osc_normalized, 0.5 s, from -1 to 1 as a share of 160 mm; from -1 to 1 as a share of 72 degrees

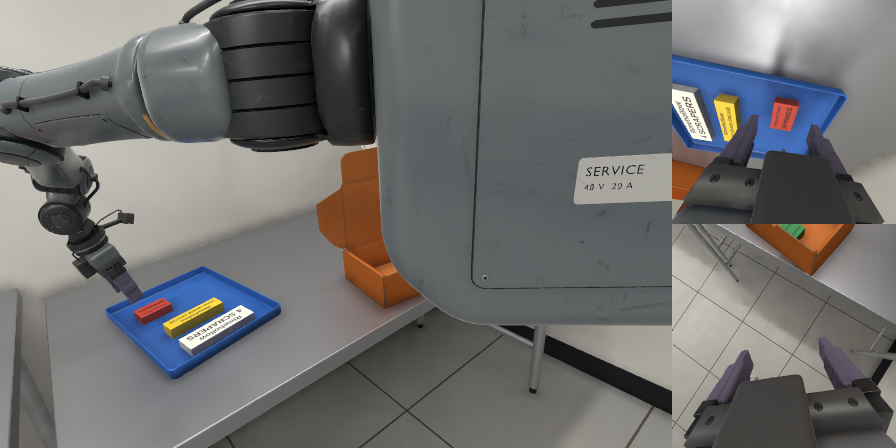R 477 -213 162, 3 49 -87, 100 -5 0, 94. L 374 735 91, 23 -16 -96, 56 83 0, 70. Base. Camera -291 156 490, 92 15 -36, 12 -99 -9

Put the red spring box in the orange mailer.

[0.000, 0.000, 0.000, 0.000, 0.000, 0.000, -1.00, 0.009, 0.041, -0.059, -0.005, 0.000, -0.007, -0.49, 0.000, 0.000, 0.000]
